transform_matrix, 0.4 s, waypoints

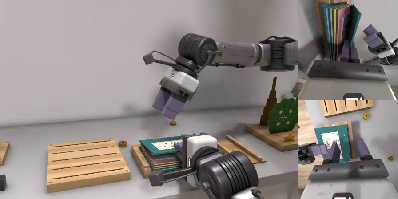R 501 -128 129, 27 38 -88, 81 -59 0, 50. L 414 -73 67, 78 -60 -18, 14 -11 98, 2. Base. Camera 181 430 343, 53 -80 -28, -83 -56 4
right matrix: 0.518 0.811 0.273 0.501 0.717 -0.586 0.379 -0.128 0.466 -0.001 -0.885 0.129; gripper: 0.050
left matrix: 0.614 0.142 0.776 0.414 0.789 -0.106 -0.605 -0.073 -0.004 0.984 -0.178 0.067; gripper: 0.002
base: 0.000 0.000 0.000

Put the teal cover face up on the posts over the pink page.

right matrix: 0.518 0.811 0.273 0.501 0.717 -0.586 0.379 -0.128 0.467 -0.001 -0.884 0.129
left matrix: 0.594 0.145 0.791 0.416 0.804 -0.103 -0.586 -0.079 -0.004 0.984 -0.178 0.067; gripper: 0.000
